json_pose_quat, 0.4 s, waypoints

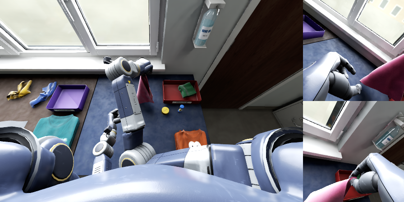R 517 44 338, 22 -11 -97, 83 -51 25, 0, tips 11 45 123, 17 53 126, 6 45 63, -10 43 56, -22 42 51. L 364 165 177, 67 -62 -41, -68 -74 0, 15, tips 15 -26 125, 15 -68 125, 6 -44 74, -9 -40 66, -21 -39 60. Base. Head 0 60. Camera 98 2 778, 50 0 -87, 0 -100 0
{"right": {"position": [0.517, 0.044, 0.338], "rotation": [0.102, 0.865, 0.485, 0.072], "gripper": 0.000, "thumb": [0.011, 0.045, 0.123], "index": [0.017, 0.053, 0.126], "middle": [0.006, 0.045, 0.063], "ring": [-0.010, 0.043, 0.056], "little": [-0.022, 0.042, 0.051]}, "left": {"position": [0.364, 0.165, 0.177], "rotation": [0.198, 0.782, -0.305, 0.506], "gripper": 0.015, "thumb": [0.015, -0.026, 0.125], "index": [0.015, -0.068, 0.125], "middle": [0.006, -0.044, 0.074], "ring": [-0.009, -0.040, 0.066], "little": [-0.021, -0.039, 0.060]}, "base": [0.000, 0.000, 0.000], "head": [0.001, 1.051]}

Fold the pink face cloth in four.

{"right": {"position": [0.517, 0.054, 0.326], "rotation": [0.086, 0.846, 0.519, 0.094], "thumb": [0.021, 0.083, 0.099], "index": [0.027, 0.009, 0.095], "ring": [-0.010, 0.043, 0.055], "little": [-0.021, 0.042, 0.051]}, "left": {"position": [0.362, 0.168, 0.175], "rotation": [0.191, 0.787, -0.292, 0.509], "gripper": 0.016, "thumb": [0.015, -0.025, 0.125], "middle": [0.006, -0.043, 0.074]}}
